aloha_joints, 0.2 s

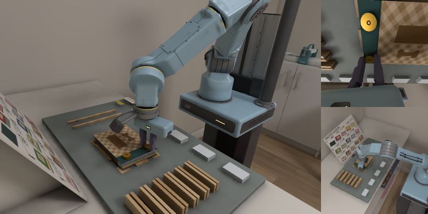R joints -44 53 -45 99 33 58 127, 573 141 56, -1 0 -100, 25 -97 -1, 21. Torso joints 504. Base. Camera 902 558 410, -61 -67 -41, -76 65 6
[-0.771, 0.918, -0.787, 1.735, 0.567, 1.015, 2.211, 0.29, 0.504, 0.000, 0.000, 0.000]

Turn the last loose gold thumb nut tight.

[-0.850, 0.972, -0.916, 1.759, 0.665, 1.087, 2.567, 0.19, 0.504, 0.000, 0.000, 0.000]
